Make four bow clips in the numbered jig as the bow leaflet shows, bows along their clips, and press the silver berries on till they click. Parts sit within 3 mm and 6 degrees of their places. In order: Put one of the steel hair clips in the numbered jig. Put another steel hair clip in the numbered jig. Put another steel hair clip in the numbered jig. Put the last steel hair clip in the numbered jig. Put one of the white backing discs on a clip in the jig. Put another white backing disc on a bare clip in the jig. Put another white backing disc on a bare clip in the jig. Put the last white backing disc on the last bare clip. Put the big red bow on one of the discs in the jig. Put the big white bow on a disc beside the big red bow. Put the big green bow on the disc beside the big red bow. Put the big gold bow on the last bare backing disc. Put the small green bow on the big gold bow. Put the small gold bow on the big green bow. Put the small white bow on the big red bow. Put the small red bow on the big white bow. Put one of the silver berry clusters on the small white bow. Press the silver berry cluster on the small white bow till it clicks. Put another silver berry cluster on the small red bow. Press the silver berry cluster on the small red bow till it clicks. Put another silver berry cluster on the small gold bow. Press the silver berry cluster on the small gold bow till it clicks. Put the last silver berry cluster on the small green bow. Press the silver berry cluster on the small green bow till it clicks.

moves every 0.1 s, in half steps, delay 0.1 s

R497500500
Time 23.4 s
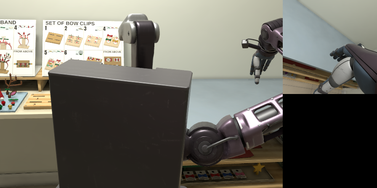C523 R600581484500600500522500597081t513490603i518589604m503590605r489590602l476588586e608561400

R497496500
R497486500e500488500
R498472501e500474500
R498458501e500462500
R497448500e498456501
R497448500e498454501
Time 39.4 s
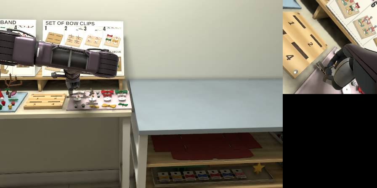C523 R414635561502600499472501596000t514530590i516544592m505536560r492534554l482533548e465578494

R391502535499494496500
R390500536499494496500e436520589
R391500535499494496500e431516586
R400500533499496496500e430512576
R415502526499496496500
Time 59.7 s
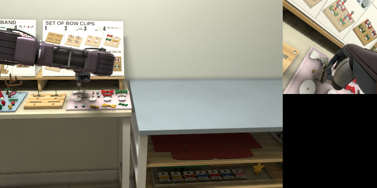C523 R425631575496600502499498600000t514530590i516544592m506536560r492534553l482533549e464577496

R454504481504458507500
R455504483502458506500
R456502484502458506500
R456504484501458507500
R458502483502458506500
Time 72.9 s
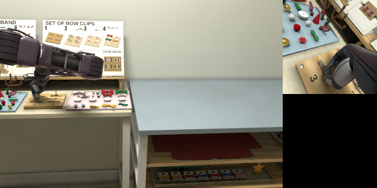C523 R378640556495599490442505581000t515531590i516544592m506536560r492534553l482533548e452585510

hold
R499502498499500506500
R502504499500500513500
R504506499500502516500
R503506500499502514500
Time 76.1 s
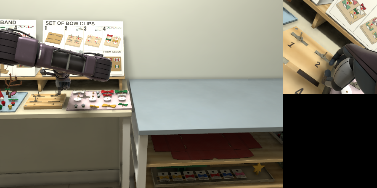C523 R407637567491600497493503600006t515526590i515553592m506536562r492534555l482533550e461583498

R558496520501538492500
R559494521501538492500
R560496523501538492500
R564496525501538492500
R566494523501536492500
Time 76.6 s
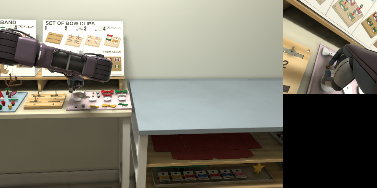C523 R423636573496600499526502596006t515526590i515553592m506536562r492534555l482533550e461583498

R558494520499528493500e503490503
R547496516501520494500e501492504
R526498510500510497500e501494502
hold
hold
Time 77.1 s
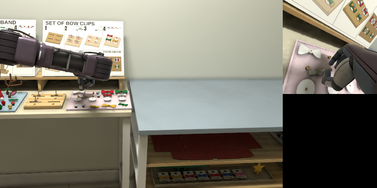C523 R433635576499600499541501591006t515526590i515553592m506536562r492534555l482533550e461581499

hold
R496512498502502499500
R497526500
R497532500
R497526500
R497520500
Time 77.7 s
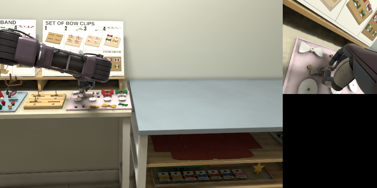C523 R433640576500600500541500591006t515526590i515553592m506536562r492534555l482533550e460584499

R497512500
R497506500
hold
R499500498
hold
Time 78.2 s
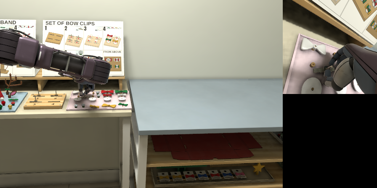C523 R433643576500600500541500591006t515526590i515553592m506536562r492534555l482533550e460585499

hold
Rt500505500i501494500
hold
Ri501494500
Rt500502500i501494499
Rt499502500
Rt500498500i500499500
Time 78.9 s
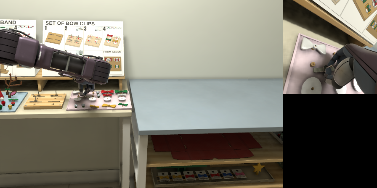C523 R433643576500600500541500591000t515531591i516545592m506536562r492534555l482533550e460585499

Rt500500499i500500499r500500499
Rt501501499i500498499m500500499l500500499
R497490500t500502499m500500498r500500498
R497476500
R497466500
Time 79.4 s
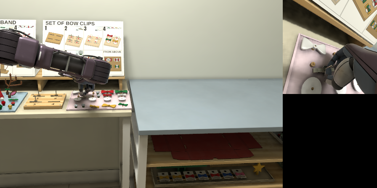C523 R433642576500600500541500591000t515530590i516544592m506536561r492534554l482533549e460584499

R497462500l500500499
R499468498
R499482498
hold
hold
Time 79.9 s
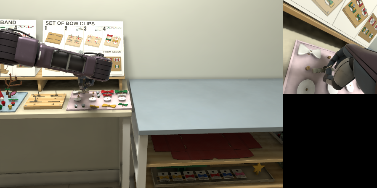C523 R433635576500600500541500591000t515530590i516544592m506536560r492534553l482533548e461582498

R487486497502492499500
R475476495502482499500
R465478492500470500500e509482495
R462490492501464502500e508486494
R462496492501460502500e508490491
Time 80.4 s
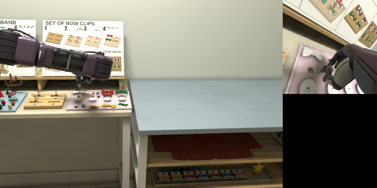C523 R428632575500600501528499596000t515530590i516544592m506536560r492534553l482533548e462580498

R464498491501460502500e508492491
R467498491501458502500
R468498493503458503500
R469498494503458503500
R469498494501460502500
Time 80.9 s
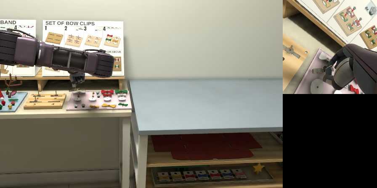C523 R420631573498600502493498600000t515530590i516544592m506536560r492534553l482533548e464578496

R471498493501460502500
R471498493501460502500
R474498493501460502500
R471496493501458502500
R471498493501458502500
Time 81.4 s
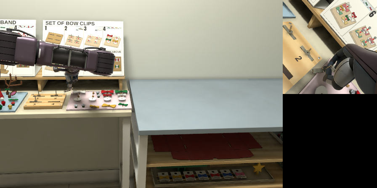C523 R414631572497600503459496591000t515530590i516544592m506536560r492534553l482533548e464576497

R472498494501460502500
R472498494501460502500
R472498494501460502500
R471498493501458502500
R471498493501458502500
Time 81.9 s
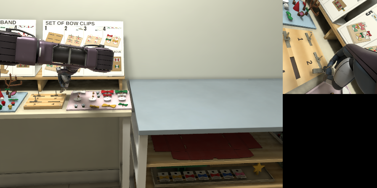C523 R407631570495600502431495572000t515530590i516544592m506536560r492534553l482533548e462575501

R471496493501458502500e488502520
R471498493501460502500e487504521
R471498493501458502500e484510521
R469498494501458502500e482510522
R468498493501458502500
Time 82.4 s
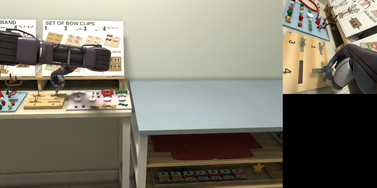C523 R400631569493600501410493543000t515530590i516544592m506536560r492534553l482533548e458576506

R465498492501460502500
R465500492501460502500
R462504492501460502500
R462516492501462502500
R464528491501468502500
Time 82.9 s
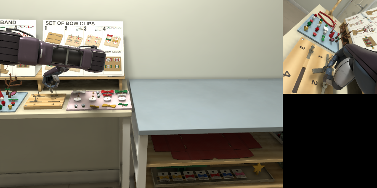C523 R392631567491600499401491510000t515530590i516544592m506536560r492534553l482533548e452580513

R474536493501480502500
R483538496
R493530498
R496520498
R497508500502500499500
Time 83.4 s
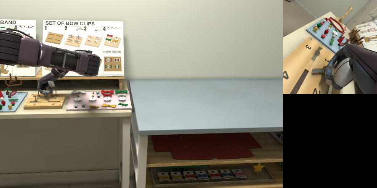C523 R387639566490599499401490498000t515530590i516544592m506536560r492534553l482533548e448585515

hold
hold
Rt500501500
Rt500501500i500499500
Rt500499500i500501500
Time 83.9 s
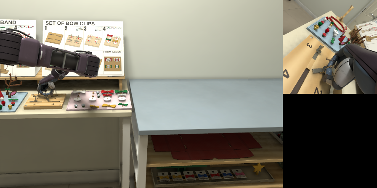C523 R387640566490600499400490497000t514530590i516544592m506536560r492534553l482533548e448585515

Rt500497500i500503500
Rt500494500i499506500
Rt500494500i499509500m500500501r500500501l500500501
Rt500498500i499506500m500500502
Rt500501500r500500502
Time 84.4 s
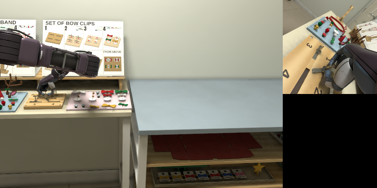C523 R387640566490600499400490497007t514524590i515552592m506536561r492534554l482533549e448585515

Rl501500501
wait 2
R499476498
R499458498499504498500e513472500
R499460498499518498500e521470493
R499480498499532498500
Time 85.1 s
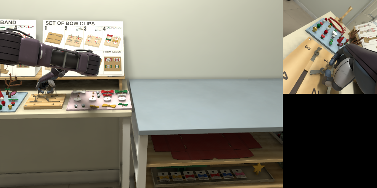C523 R387635566491600499400491499006t514526590i515553592m506536562r492534555l482533550e450581515

R499490498499540498500
R499494498499540498500
R497494500499540498500
R499494498499540498500
R499494498499540498500
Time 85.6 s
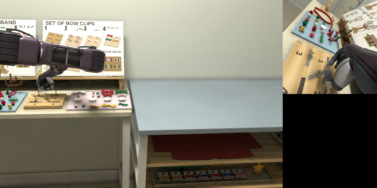C523 R387633566492600501406492532006t514526590i515553592m506536562r492534555l482533550e455578510

R499496498499540498500
R496496498497540500500e509486492
R497494500497542500500
R497494500499542498500
R499496498499542498500
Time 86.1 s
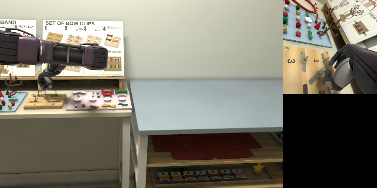C523 R388632566493600501422494562006t514526590i515553592m506536562r492534555l482533550e457576508

R497496497499540498500
R499496498499540498500
R497496500497540497500
R497494500499542498500
R497494500499542498500
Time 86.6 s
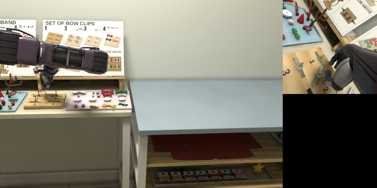C523 R388631565495600502448496585006t514526590i515553592m506536562r492534555l482533550e456580507

R497496500499542498500e489514509
R498496501499540498500
R499496498499540498500
R499496498499540498500
R499496498497540497500e481504521
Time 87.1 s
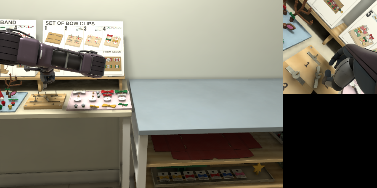C523 R388630565496600502481497598006t514526590i515553592m506536562r492534555l482533550e453584509

R499496498497540497500e480488529
R499498498497540497500e481472537
R497500497499540498500e481438549
R500502497499540498500e474404560
R502502499497540497500e464390563
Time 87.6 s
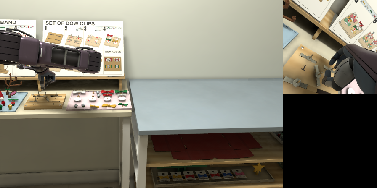C523 R388629565498600501515499599006t514526590i515553592m506536562r492534555l482533550e448574519

R503504500497540497500e452402558
R503510500497532497500e456440541
R503516497499524498500e471472524
R500514497e482494512
Re494494505
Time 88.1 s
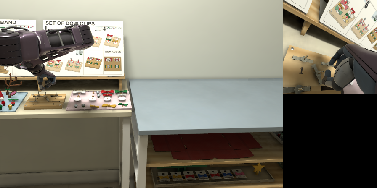C523 R389632565500600500541500591006t514526590i515553592m506536562r492534555l482533550e439560528

hold
hold
R496514498e495502504
R497526497e485496510
R497532497e483498511
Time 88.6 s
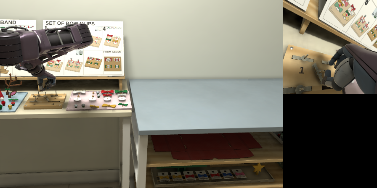C523 R389634565500600500541500591006t514526590i515553592m506536562r492534555l482533550e438560529

R497526500e485498510
R497520500e488502507
R499512498e489496506
Re491496505
hold
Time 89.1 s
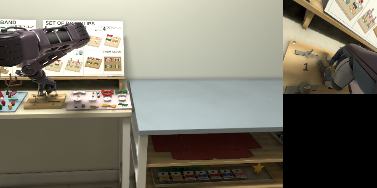C523 R389640564500600500541500591006t514526590i515553592m506536562r492534555l482533550e435559531

hold
hold
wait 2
Rt500504500i500495500
hold
Ri501494500
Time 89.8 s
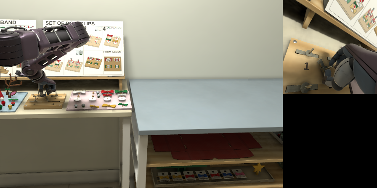C523 R389640564500600500541500591001t514529590i515549592m506536562r492534555l482533550e435559531

Rt500503500i501494499
R497500500i501495499
Rt500503500i500496499
Rt500500499i500499499
Rm500500499r500500499l500500499
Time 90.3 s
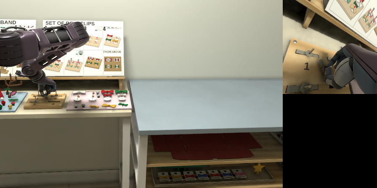C523 R389640564500600500541500591000t514531591i516544592m506536562r492534555l482533550e434559531

R499492498r500500498
R499478498t500501500i500499500m500500498
R500466500l500500499e494456502
R498462501t501501500e488446505
R497468500
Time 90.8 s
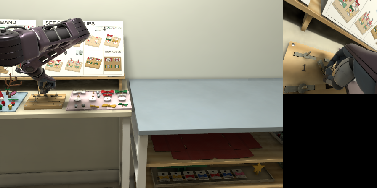C523 R389635565500600500541500591000t514530591i516544592m506536560r492534554l482533548e434552532

Rt500502499i500498499
hold
hold
hold
R505500496499486498500
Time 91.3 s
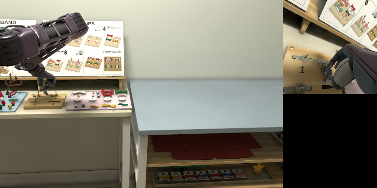C523 R389633564500600500541500591000t514530590i516544592m506536560r492534554l482533548e434550531

R511504491499470498500
R515504490499460498500
R512504490497458500500e549508468
R509504492497458500500e556522461
R509504492497458500500e558530457
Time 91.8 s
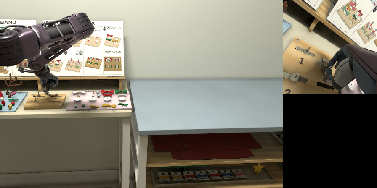C523 R392634563501600498511502599000t514530590i516544592m506536560r492534554l482533548e443551525

R509502492499458498500e548522461
R509504492499458498500e544516462
R508504494500460500500e535510466
R511502494498460501500e527502470
R509504492499460498500e522502474
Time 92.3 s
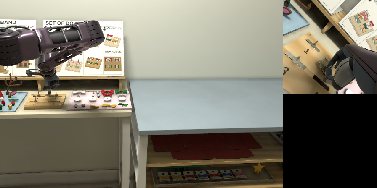C523 R395634561502600498476503597000t514530590i516544592m506536560r492534554l482533548e453555517

R509504492499460498500e522498477
R511502491499458498500e519498476
R512502493497460500500e518498478
R511510491497464500500e513504484
R511508494499470498500e508500488
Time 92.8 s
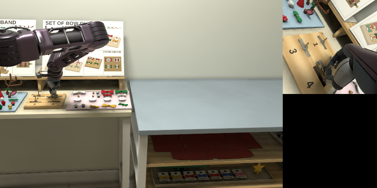C523 R398636559504600497445504583000t514530590i516544592m506536560r492534554l482533548e457555512

R506508495499482498500
R502506496500492500500
hold
R497498500
hold
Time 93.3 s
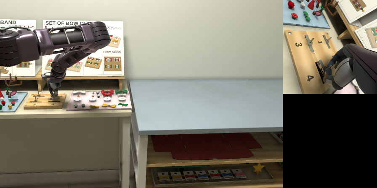C523 R399637559504600498438504578000t514530590i516544592m506536560r492534554l482533548e458555511

hold
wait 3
R499506498502508499500
R500512497502514499500
R500514497502512499500
R499510498
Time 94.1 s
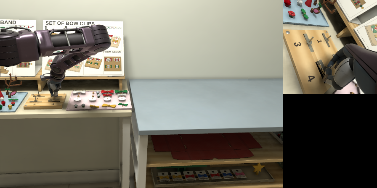C523 R399639559505600498443504582000t514530590i516544592m506536560r492534554l482533548e459559510

R497506500
R496504501
R496502501
R496502501
hold
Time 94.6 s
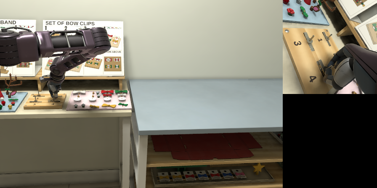C523 R399640559505600498443504582000t514530590i516544592m506536560r492534554l482533548e458560510

hold
hold
R499502498499500506500
R502504499497500513500
R503506497497500515500
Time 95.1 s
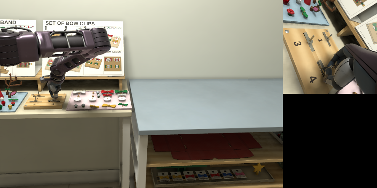C523 R399641559501600498443503582000t514531590i516544592m506536560r492534554l482533548e459560509

R502504499500500513500
R502504499502500509500
hold
hold
hold
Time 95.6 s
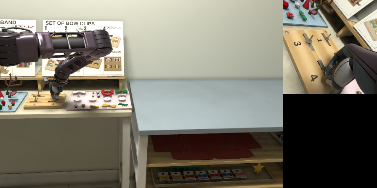C523 R399641559495600498443499582000t514531590i516544592m506536560r492534554l482533548e460562507

Rt501500500i500499500
Rt500500501i500499500
Rt500498500i500502500
Rt500496500i500505500
Rt500494499i499509499m500500501l500500501
Rt500497500i499507500r500500501
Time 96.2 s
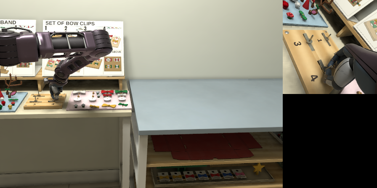C523 R399641559495600498443499582002t514528591i516547592m506536560r492534554l482533548e460562507

Rt500499500i499503500m500500502
Rt500501500r500500502l500500501
hold
hold
R497484500499500498500
R497472500
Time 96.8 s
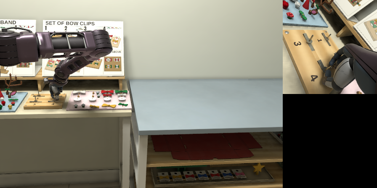C523 R399641559495600498443499582005t514526590i515552592m506536562r492534556l482533550e460561508

R497476500
hold
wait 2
Rt500500501i500501502m499500501
Rt501494507i499509509m499501510
Rt500481514i501522514m498510528
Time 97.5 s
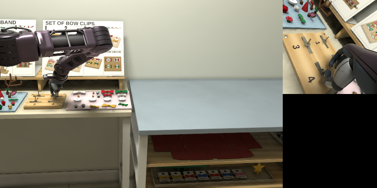C523 R399638559495600497443499582006t514526591i515553593m505536563r492534556l482533550e460558508

Rt499471512i504531509m499535539
Rt500472506i505525503m500546532
Rt499482500i505514499m502541514
Rt499491499m502524502
hold
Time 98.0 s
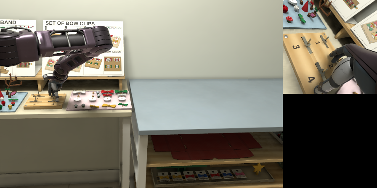C523 R399638559495600497443499582081t514492604i519588605m505583606r492534556l482533550e460558508

Ri500501500
R510498502t499512501i500489501m500489500
R529498507t500515501
R553498511t500514500i500488500m500489499e509478485
R573498513500500497500t500511500i500490500m500489500e510474481
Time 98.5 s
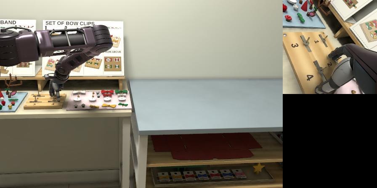C523 R403638560495600497443499582064t513502605i520578606m505579606r492534556l482533550e461556506

R585496515500498497500t500504500i500498500m500497500e509466482
R591494519502498496500t500515499i499492500m500491499r499500498l500500499e507470484
R592494523505500496500t500505500i500499500m500498500r499500500l500500501e519504466
R589496520t501514498i500493499m500493499r500500499l500500499e531548446
R586496517500498497500t500495500i500499499m500499500r500500501l500500501
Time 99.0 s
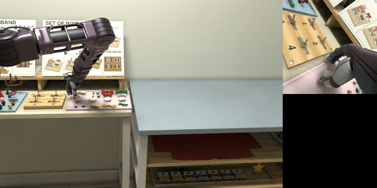C523 R424637565497600499443499582041t513516604i520569606m505569605r491534555l482533550e465555499

R580496515500496497500i500499500
R565496513
R550496511
R532498507502500499500
R514498504
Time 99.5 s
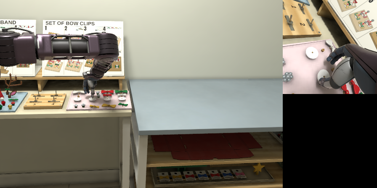C523 R442636568499600499442500581044t513511604i520568605m505568605r492534556l482533550e468562493

hold
hold
R497512497502500496500
R497524497
R497528497500500497500
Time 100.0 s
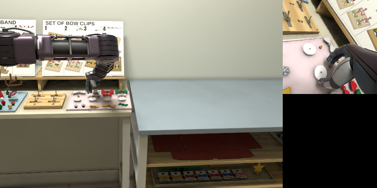C523 R443638568500600500442500581044t513511604i520568605m505568605r492534556l482533550e468563493

R497522500
R497516500
R497510500
R499506498
hold
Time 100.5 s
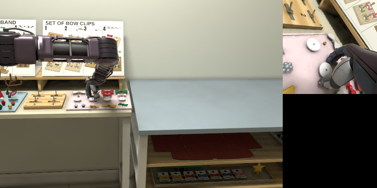C523 R443642568501600500442500581044t513511604i520568605m505568605r492534556l482533550e467566494

hold
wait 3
R497496500
hold
hold
hold
